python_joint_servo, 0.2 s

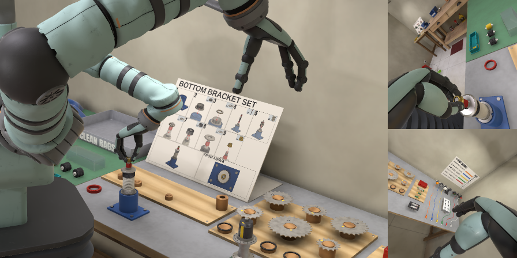R joints 49 131 -22 105 149 -87 38, 331 -431 588, 0 0 -100, 100 0 0, 81, tips 13 -10 103, 18 89 104, 3 90 105. L joints 62 60 -76 96 144 -136 -107, 366 309 165, 0 0 -100, 89 -46 0, 7, tips 13 -29 104, 20 -49 105, 5 -47 105. Torso joints 374. Base. Camera -165 -1240 858, 40 85 -35, 91 -41 5
right.servo_j([0.859, 2.278, -0.385, 1.834, 2.605, -1.512, 0.659])
right.gripper.move(0.081)
right.move_thumb(0.013, -0.010, 0.103)
right.move_index(0.018, 0.089, 0.104)
right.move_middle(0.003, 0.090, 0.105)
left.servo_j([1.088, 1.044, -1.334, 1.677, 2.520, -2.367, -1.866])
left.gripper.move(0.007)
left.move_thumb(0.013, -0.029, 0.104)
left.move_index(0.020, -0.049, 0.105)
left.move_middle(0.005, -0.047, 0.105)
torso.move(0.374)
base.move(0.000, 0.000, 0.000)

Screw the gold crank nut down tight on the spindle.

right.servo_j([0.858, 2.277, -0.384, 1.834, 2.605, -1.512, 0.659])
left.servo_j([1.088, 1.043, -1.334, 1.677, 2.517, -2.366, -1.863])
left.gripper.move(0.000)
left.move_thumb(0.012, -0.039, 0.101)
left.move_index(0.019, -0.044, 0.104)
left.move_middle(0.005, -0.044, 0.104)
